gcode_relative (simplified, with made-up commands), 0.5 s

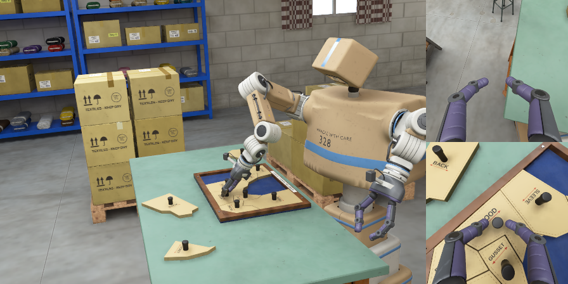R 431 -255 859, 21 -53 -82, -92 -40 2, 29, tips 0 -23 146, 0 23 146. L 455 401 964, 57 -7 -82, -11 -99 0, 31, tips 0 24 146, 0 -23 147. Base. Camera 1292 1038 1508, -51 -81 -28, -83 55 -7

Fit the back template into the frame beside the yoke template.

T1 G91 G1 X0.3 Y-0.5 Z22.4 A0.0 B0.0 C0.0 S31.4
T2 G91 G1 X0.0 Y0.0 Z0.0 A0.0 B0.0 C0.0 S31.1
